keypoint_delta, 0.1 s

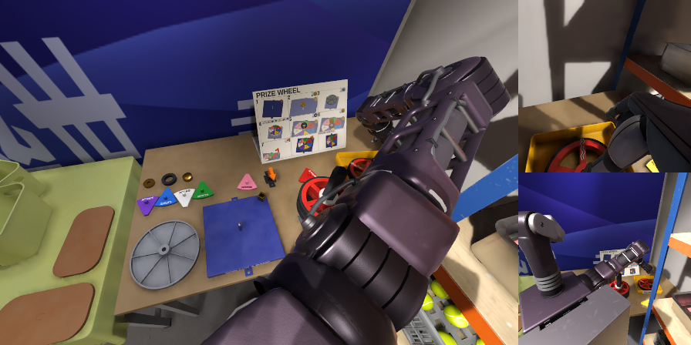R 451 459 508, 26 89 37, 82 0 -57, 55, tips 12 -7 104, 13 84 105, 5 36 62, -9 34 55, -18 33 50. Base. Head -48 50. Camera 638, 0 77 64, 100 0 0

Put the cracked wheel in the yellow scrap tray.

done
